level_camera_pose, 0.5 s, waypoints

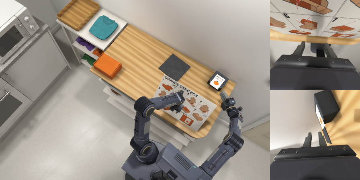R 659 1541 603, -24 16 96, -18 96 -20, 22. L 272 1535 479, 0 100 0, 81 0 -58, 67. Base. Camera 1671, 0 93 38, 100 0 0
R665885401476516596482596480022 L568884370500600500581500442067 B500500500

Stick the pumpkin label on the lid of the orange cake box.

R662898410477507597493599491022
